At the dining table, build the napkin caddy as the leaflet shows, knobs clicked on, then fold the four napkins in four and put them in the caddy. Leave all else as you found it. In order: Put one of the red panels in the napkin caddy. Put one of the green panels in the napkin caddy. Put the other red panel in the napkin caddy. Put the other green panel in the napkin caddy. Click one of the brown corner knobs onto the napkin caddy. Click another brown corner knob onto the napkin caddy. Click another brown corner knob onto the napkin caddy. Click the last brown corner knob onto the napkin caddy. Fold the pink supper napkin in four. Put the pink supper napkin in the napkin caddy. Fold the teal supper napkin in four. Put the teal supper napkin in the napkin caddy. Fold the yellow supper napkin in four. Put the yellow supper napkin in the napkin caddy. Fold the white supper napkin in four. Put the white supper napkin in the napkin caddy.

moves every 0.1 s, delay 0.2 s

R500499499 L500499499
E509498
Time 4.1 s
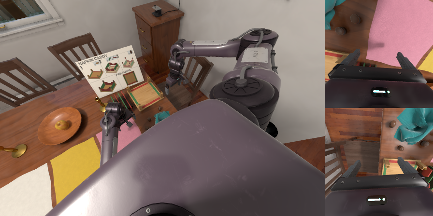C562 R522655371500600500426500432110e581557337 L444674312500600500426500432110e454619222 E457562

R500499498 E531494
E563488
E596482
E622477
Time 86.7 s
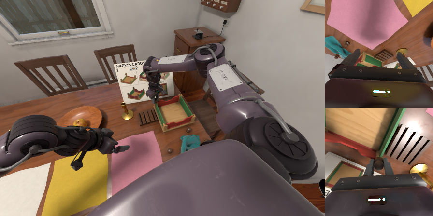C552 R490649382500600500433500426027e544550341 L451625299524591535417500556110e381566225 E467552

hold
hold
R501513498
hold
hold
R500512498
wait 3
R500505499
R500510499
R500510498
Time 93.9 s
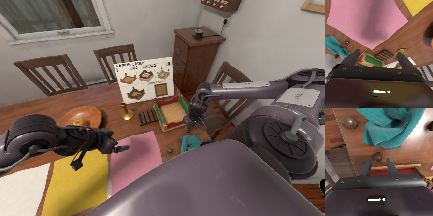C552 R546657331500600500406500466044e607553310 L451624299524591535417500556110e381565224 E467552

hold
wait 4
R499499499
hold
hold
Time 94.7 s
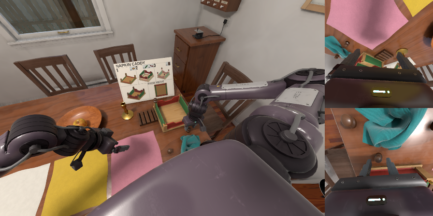C552 R546657331500600500406500466044e607553310 L451624299524591535417500556110e381565224 E467552

hold
R500501498
R500503499
R500507499
R501510499
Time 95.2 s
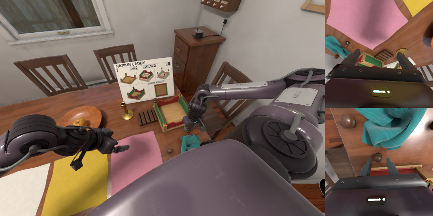C552 R545658331500600500406500466044e607553310 L451624299524591535417500556110e381565224 E467552

R501511499
R501511499
R500511500
R500510500
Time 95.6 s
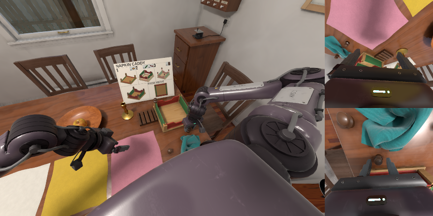C552 R546662331500600500406500466044e606554312 L451624299524591535417500556110e381565224 E467552

R500507499
R500504499
hold
hold
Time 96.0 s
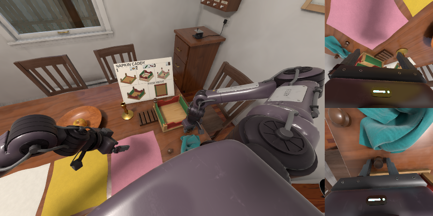C552 R546667332500600500406500466044e604554314 L451624299524591535417500556110e381565224 E467552

R500499499500500500460
R500499499500500500460
R500499499500500500460
hold
R500499499501500500467
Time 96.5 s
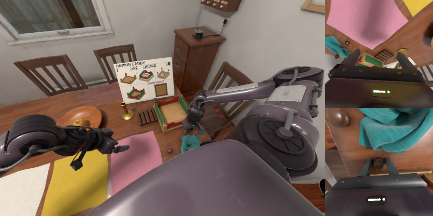C552 R546667332500600500406500466033e604554314 L451624299524591535417500556110e381565224 E467552

hold
hold
hold
R499493499
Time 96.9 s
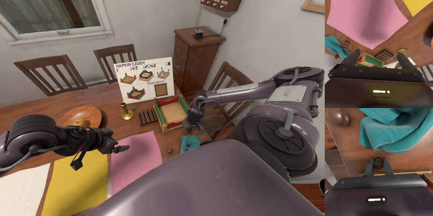C552 R546667332500600500406500466026e604554314 L451624299524591535417500556110e381565224 E467552

R499486499
R500475499
R500465498
R500459499
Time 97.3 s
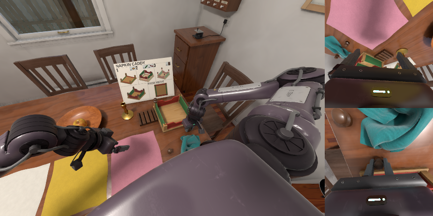C552 R546661332500600500406500466026e607553311 L451624299524591535417500556110e381565224 E467552

R500457500
R499458504
R498462511499499499500
R496476526499497499500
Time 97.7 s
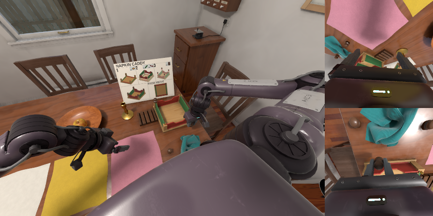C552 R546643333500600501406500466026e610553305 L451624299524591535417500556110e381565225 E467552

R494490541500494500500
R493497547500493500500
R493499547500493500500
R493499546501493500500
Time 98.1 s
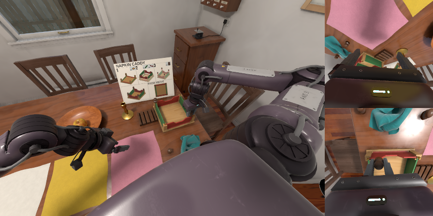C552 R544636349500600499409500459026e605551313 L451624299524591535417500556110e381565224 E467552

R493499546501494500500e474495524
R493499546501494500500e472492524
R493499547501493500500e470493524
R493499547501493500500e467494523
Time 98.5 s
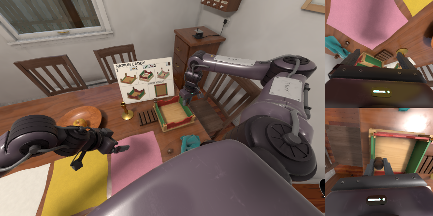C552 R541637370500600499414499450026e594549324 L451624299523591535417500556110e381565224 E467552

R494500546501494500500e461492523
R494501544501494499500e461495521
R495503538501494499500
R497508522
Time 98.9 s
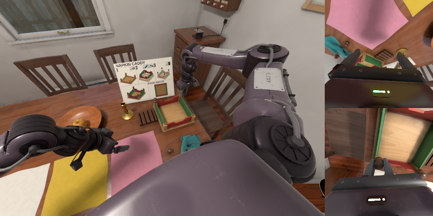C552 R538637391500600499419500441026e579546333 L451624299524591535417500556110e381565224 E467552

R499512507
R501513500
R500512498
R500509498
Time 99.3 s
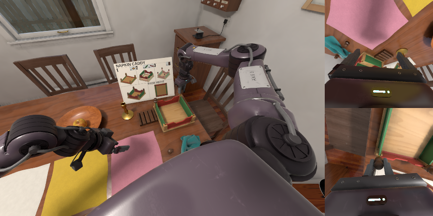C552 R537642397500600500421500439026e572548336 L451624298524591535417500556110e381565224 E467552

R500505499
hold
hold
hold
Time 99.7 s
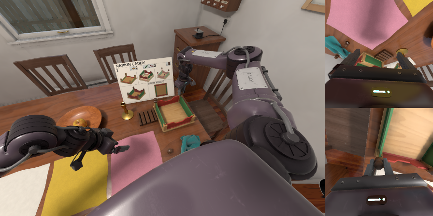C552 R537645397500600500421500439026e571550336 L451624298524591535417500556110e381565224 E467552

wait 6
R499499498
R499500498500499501500
hold
R500500498
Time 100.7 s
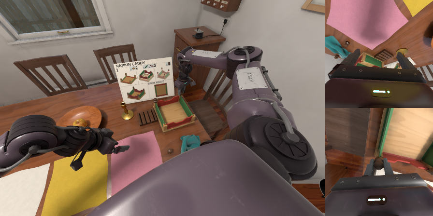C552 R537645397500600500421500438026e571550336 L451624298524591535417500556110e381565224 E467552

R499501498
R499501498
R500501498
R500501498
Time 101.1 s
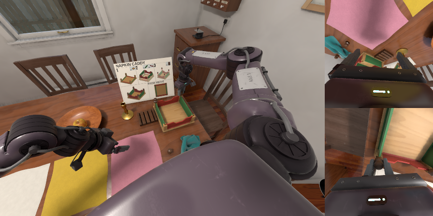C552 R537646397500600500421500438026e571550336 L451624298524591535417500556110e381565224 E467552

R500502498
R500502498
R499502498
R499502498
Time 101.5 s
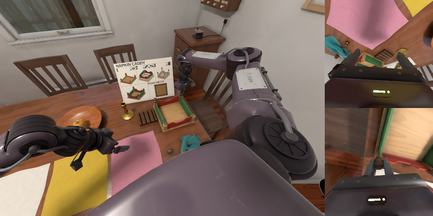C552 R537647397500600500421500438026e571551336 L451624298524591535417500556110e381565224 E467552

R500501498
R500501498
R500502498
R500503498
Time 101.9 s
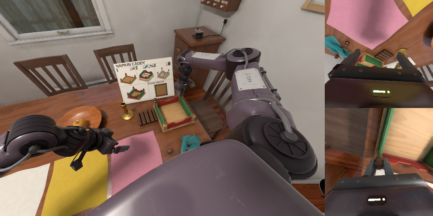C552 R537648397500600500421500438026e571551336 L451624299524591535417500556110e381565224 E467552

R500499499
hold
hold
R500499498
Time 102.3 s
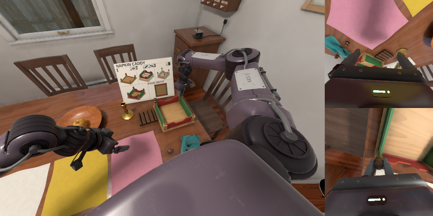C552 R537648397500600500421499438026e571551336 L451624299524591535417500556110e381565224 E467552

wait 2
R500500498
R500503498
R500505498
R500508498
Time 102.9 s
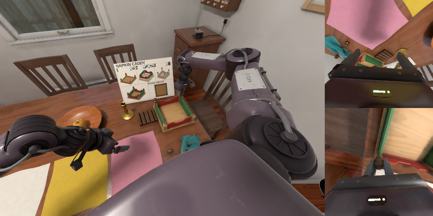C552 R537648397500600500421500438026e571551336 L451624299524591535417500556110e381565224 E467552

R500509498
R500510498
R500510498
R500509498
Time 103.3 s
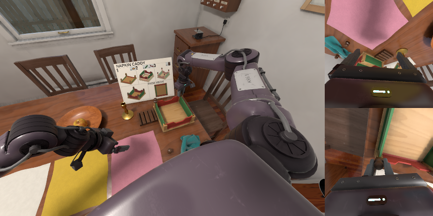C552 R537649398500600500421500438026e570552338 L451624299524591535417500556110e381565225 E467552

R500509498
R500510498
R500510498
R500511498
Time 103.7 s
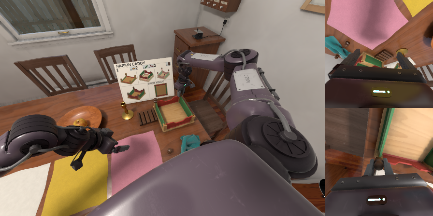C552 R537649398500600500421500438026e570552338 L451624299524591535417500556110e381565225 E467552

hold
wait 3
R500503499
R500506498
R499504498
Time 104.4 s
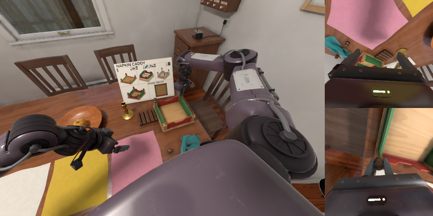C552 R537649398500600500421500438026e570552338 L451624299524591535417500556110e381565225 E467552

R500502498
R499500498
R499498498
R499497498
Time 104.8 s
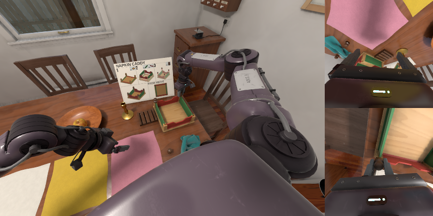C552 R537649397500600500421500438026e570552337 L451624299524591535417500556110e381565224 E467552

R499496498
R499495498
hold
hold
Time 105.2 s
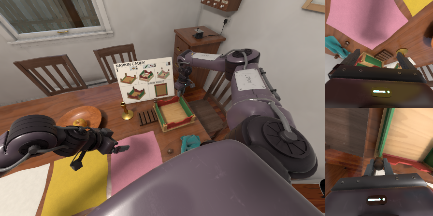C552 R537649397500600500421500438026e571552336 L451624298524591535417500556110e381565224 E467552

R500497498
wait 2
R500498498
R500500498
R500500498
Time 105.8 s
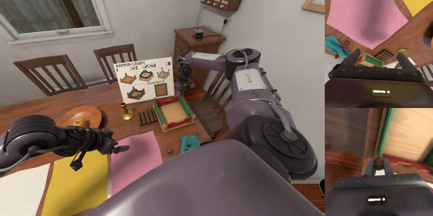C552 R537649397500600500421500438026e571552336 L451624298524591535417500556110e381565224 E467552

R500500498500500500518
hold
hold
hold
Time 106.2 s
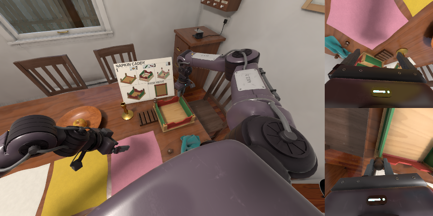C552 R537649397500600500421500438026e571552336 L451624298524591535417500556110e381565224 E467552

R500500498
hold
R500499498
hold
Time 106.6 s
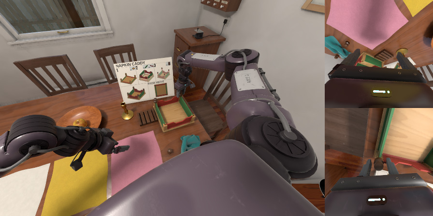C552 R537649397500600500421500438044e571552336 L451624298524591535417500556110e381565224 E467552

hold
R500494498
R500487498
R500476498
R501470494500499500500
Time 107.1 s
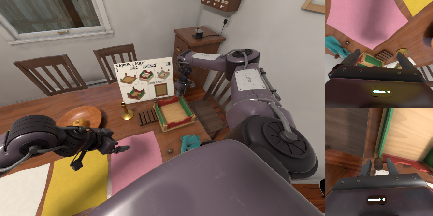C552 R537647397500600500421500438044e572551336 L451624298524591535417500556110e381565224 E467552

R506476482500494500500
R512488468500488500500
R516495460500484500500
R517498458500483500500
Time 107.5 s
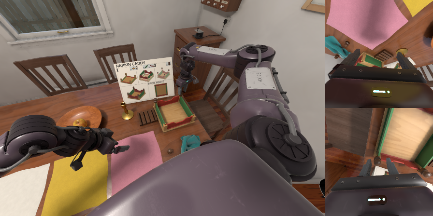C552 R540638389500600500427500431044e582548332 L451624298524591535417500556110e382565224 E467552

R516499457500483500500
R515499457500483500500
R516499457500483500500
R516499457499484500500
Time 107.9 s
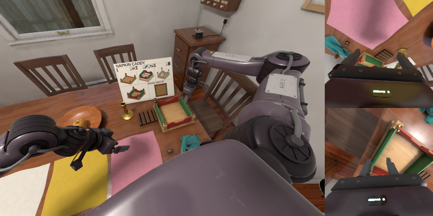C552 R547637371500600501448500415044e597549321 L451624299524591535417500556110e381565224 E467552

R516499457499484500500
R516500457500483500500
R517500457500483500500
R516499457499484500500
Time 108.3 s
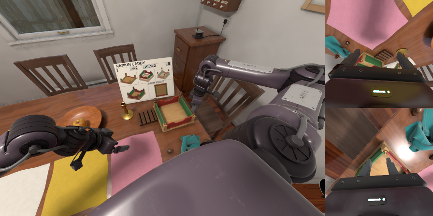C552 R554637353500600500472500404044e609552307 L451624299524591535417500556110e381565224 E467552

R516499457500484500500
R516500457500483500500e516495464
R516500457500483499500e513485464 Le500499501
R516499458500484499500e509478465
